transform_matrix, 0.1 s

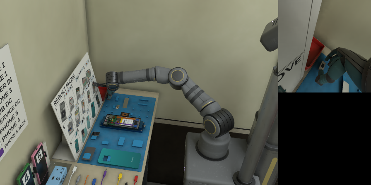R 600 -261 11, 17 0 -99, -2 -100 -1, 22, tips 14 15 90, 14 63 92, 5 37 62. Base. Camera 265 979 928, 12 -81 -57, -99 -16 3
matrix: 0.985 -0.022 0.169 0.600 -0.023 -1.000 0.002 -0.261 0.169 -0.006 -0.986 0.011; gripper: 0.022; thumb: 0.014 0.015 0.090; index: 0.014 0.063 0.092; middle: 0.005 0.037 0.062
base: 0.000 0.000 0.000

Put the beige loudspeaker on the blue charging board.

matrix: 0.985 -0.024 0.169 0.600 -0.025 -1.000 0.003 -0.261 0.169 -0.007 -0.986 0.008; thumb: 0.013 0.015 0.091
